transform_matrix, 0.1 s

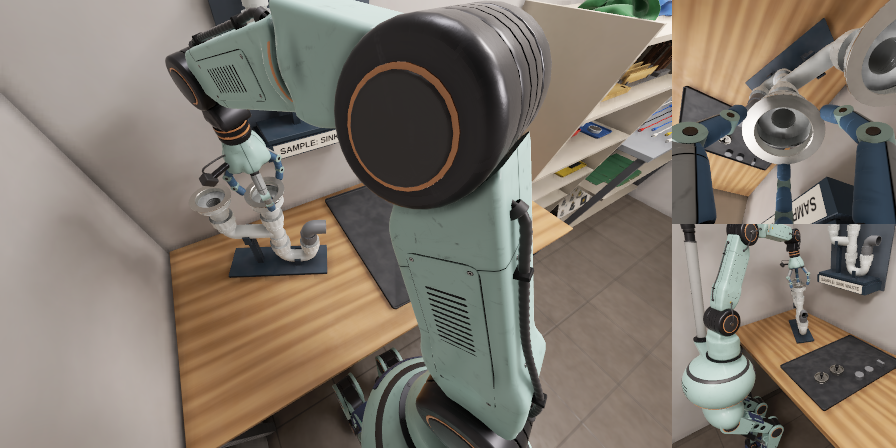R 486 132 330, 6 -12 -99, 100 -2 6, 91, tips 0 -54 147, 47 26 147, -46 26 147. Base. Camera 42 174 708, 56 -30 -78, -47 -88 0
matrix: 0.025 0.998 0.060 0.486 0.993 -0.018 -0.117 0.132 -0.116 0.062 -0.991 0.330; gripper: 0.091; thumb: 0.000 -0.054 0.147; index: 0.047 0.026 0.147; middle: -0.046 0.026 0.147
base: 0.000 0.000 0.000

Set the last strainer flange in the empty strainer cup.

matrix: 0.024 0.999 0.045 0.485 0.996 -0.020 -0.090 0.133 -0.089 0.047 -0.995 0.327; gripper: 0.076; thumb: 0.000 -0.052 0.147; index: 0.043 0.025 0.147; middle: -0.042 0.025 0.147
